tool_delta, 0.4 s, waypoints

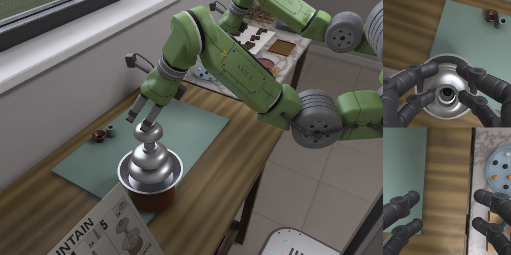R 114 535 1075, -32 94 15, 42 0 91, 60, tips 18 -38 147, 18 38 146, -18 38 146, -18 -38 146. L -93 479 601, -43 89 12, 27 0 96, 19, tips 18 17 146, 18 -17 147, -18 -20 147, -18 20 147. Base. Camera 765, 3 64 76, 100 -5 0

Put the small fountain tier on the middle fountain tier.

R500500500500500500501t500499500i500501500m500501500r500500500 L497500503500500500501t500500500i500499500m500527489r500473489 B500500500
